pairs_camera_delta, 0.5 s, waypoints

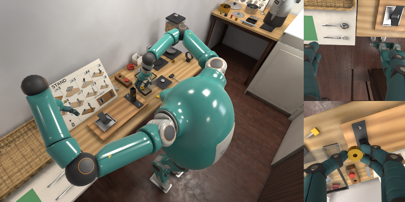R -60 -87 1183, -19 59 78, -80 37 -47, 20, tips 0 -19 145, 12 18 146, -12 18 146. L -376 96 770, -4 61 79, 68 -57 47, 126, tips 0 75 145, 12 -74 147, -12 -74 147. Base. Camera 1059, 4 -62 -79

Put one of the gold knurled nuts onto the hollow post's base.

R: position x=-28 y=+78 z=+53 rotation rx=+8.5 ry=-21.8 rz=-27.2 grip=-15 thumb thumb_x=+0 thumb_y=+19 thumb_z=-8 index index_x=+0 index_y=-14 index_z=-5 middle middle_x=+0 middle_y=-16 middle_z=-6 | L: position x=+0 y=+0 z=+0 | base forward=+0 left=+0 turn_left=+0.0
